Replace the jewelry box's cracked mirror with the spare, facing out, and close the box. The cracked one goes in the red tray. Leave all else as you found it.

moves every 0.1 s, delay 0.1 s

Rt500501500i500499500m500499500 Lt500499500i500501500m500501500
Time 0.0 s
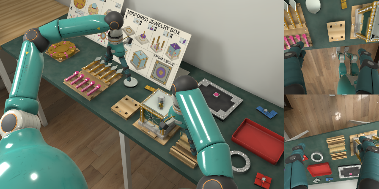C544 R528695398501600500436500577126t500425646i512574647m488574647e539650325 L472696490500600500565500424126t500575645i512426647m488426647e399649476

R496500500500495500500t500509500i500491500m500491500 L499499492t500491500i500509500m500509500
R491500501500487500500t500512500i500488500m500488500 L497498479t500488500i500512500m500512500
R487500501500482500500t500511499i500489499m500489499 L496497471t500489500i500511500m500511500
R486501500500481500500t500508499i500490499m500490499 L495497469t500492500i500511500m500511500
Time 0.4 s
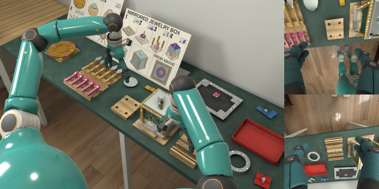C544 R525695398501600500425500566108t500437646i512562647m488562647e539650326 L471695482500600500565500424109t500564646i512438647m488438647e397648476

R486501501500481500500t500506500i500489500m500489500 L495498470t500494500i500511500m500511500
R486501501500481500500t500506500i500488500m500488500 L496498470t500494500i500511500m500511500
R486500501500481501500t500506500i500488500m500488500e499498504 L496498469t500494500i500511500m500511500e499500500
R486500500500482501500t500507500i500488500m500488500 L496497469t500493500i500511500m500511500
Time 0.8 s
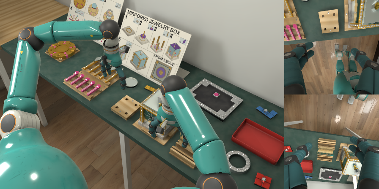C544 R520695398501600500411501545089t500444646i512550647m488550647e539651327 L469694471500600500565500424090t500557646i512449647m488449647e395647475

R486500501500482500500t500508500i500488500m500488500 L495498470500501501500t500492500i500511500m500511500
R486501501500481500500t500509500i500488500m500488500 L495497469t500492500i500511500m500511500e503500500
R486501501500481500500t500509500i500488500m500488500 L496497469t500491500i500511500m500511500e504501500
R486501501500481500500t500509500i500488500m500488500 L496498470499500500500t500491500i500505500m500505500
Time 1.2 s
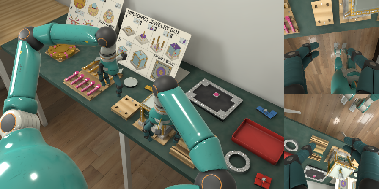C544 R513696399501600500401501515062t500455646i512534647m488534647e539651330 L467693456500600501564501423065t500546646i512464647m488464647e396647475

R486500501500481500500t500509500i500488500m500488500 L496498470t500491500i500504500m500504500
R487500500500481501500t500512500i500495500m500495500 L496497469t500490500
R487501500500481501500t500512500i500495500m500495500e498499506 L497498477t500493498i500509498m500509498
R487501501500481500500t500512500 Lt500497500i500501500m500501500
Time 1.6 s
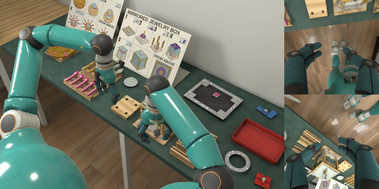C544 R508696399500600500401500490041t500466646i512524647m488524647e539652332 L465692444500600500564500423051t500536646i512468647m488468647e397645474

R486500501500481500500t500503499i500496499m500496499 Lt500498500i500499500m500499500
R486500501500481500500t500513496i500488497m500488497
R486500501500482500500t500503500i500499500m500499500 L500500500
R486501501500482500500t500511497i500494498m500494498
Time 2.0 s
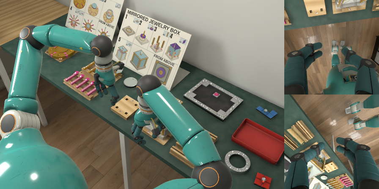C544 R501696399500600500409500459020t500479644i512516645m488516645e538652336 L465692443500600500564500423047t500533646i512469647m488469647e398645473

R486501501500481500500t500499502i500505502m500505502
R486500501500481500500e497499508
R490500500500486501500 Le501503502
Ri500502500m500502500
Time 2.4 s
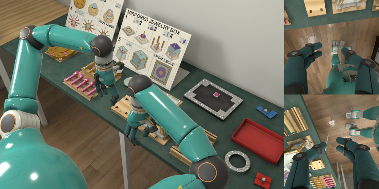C544 R496696400500600500421500439024t500479645i512520647m488520647e537653339 L465692443500600500564500423047t500533646i512469647m488469647e398645473

R499500500500499500500
R500500500 L500500500
hold
B502498501
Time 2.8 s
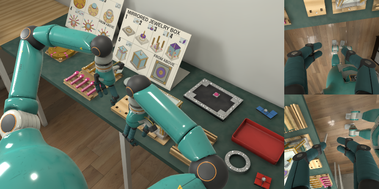C544 R495696400500600500423500436026t500478646i512521646m488521646e537652339 L465692443500600500564500423047t500533646i512469647m488469647e398645474

B509494504
B518488507
R503501501 B527482511
B535477514
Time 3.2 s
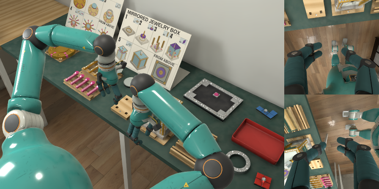C544 R502696402500600500424500435026t500478646i512521646m488521646e545652343 L471692445500600500565500424047t500533646i512469647m488469647e404645474

B542472517
B547469519
B550467520
B552466521
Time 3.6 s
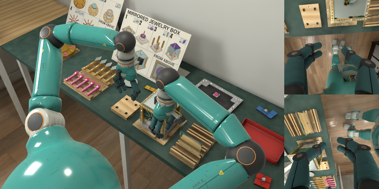C544 R519696409500600500427500431026t500478646i512521646m488521646e562652350 L487692450500600500569500428047t500533646i512469647m488469647e415645476

B552466521
B551467521
B547469519
B543472518
